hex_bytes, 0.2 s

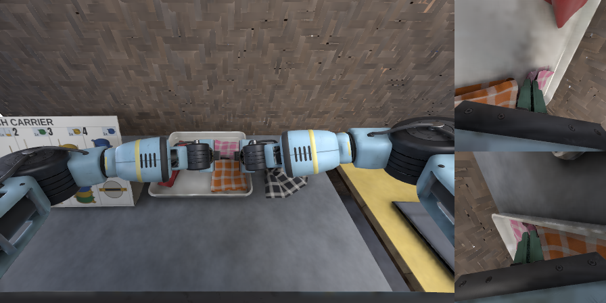R 58 462 427, -11 72 69, 0 69 -72, 3. L -61 461 429, 10 71 69, -1 -70 72, 2. Base. Head 0 46. Camera 1306, 0 72 70, 100 0 0

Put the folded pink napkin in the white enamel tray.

8017F98137FC7F0801E2280580E80B8027EB805D7F800800800800800
